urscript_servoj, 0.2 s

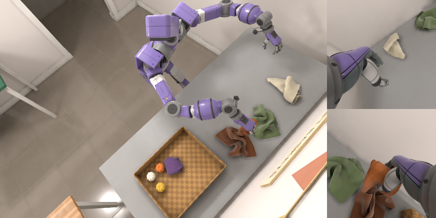R joints 102 35 -65 76 41 -65 44, 721 -203 146, 17 -1 -98, 98 -8 17, 25, tips 15 27 124, 21 67 125, 4 67 125, -12 63 121. L joints 93 62 -52 86 71 -66 9, 607 365 152, 0 0 -100, -99 17 0, 52, tips 14 -13 124, 21 -80 125, 4 -80 126, -13 -81 122. Torso joints 386. Base. Camera 721 -668 1311, -38 25 -89, 81 56 -19
servoj([1.7788, 0.6138, -1.1268, 1.3188, 0.7105, -1.1278, 0.7737]) # right
rq_move(188) # right
set_thumb([0.015, 0.027, 0.124]) # right
set_index([0.021, 0.067, 0.125]) # right
set_middle([0.004, 0.067, 0.125]) # right
set_ring([-0.012, 0.063, 0.121]) # right
servoj([1.6201, 1.0894, -0.9041, 1.5074, 1.2396, -1.1576, 0.1602]) # left
rq_move(117) # left
set_thumb([0.014, -0.013, 0.124]) # left
set_index([0.021, -0.080, 0.125]) # left
set_middle([0.004, -0.080, 0.126]) # left
set_ring([-0.013, -0.081, 0.122]) # left
set_torso([0.386])
set_base([0.000, 0.000, 0.0000])

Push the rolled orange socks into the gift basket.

rq_move(190) # right
set_thumb([0.015, 0.028, 0.124]) # right
servoj([1.6199, 1.0895, -0.9039, 1.5065, 1.2401, -1.1571, 0.1592]) # left
set_thumb([0.015, -0.014, 0.124]) # left
set_ring([-0.013, -0.080, 0.122]) # left
set_base([-0.001, -0.005, -0.0013])
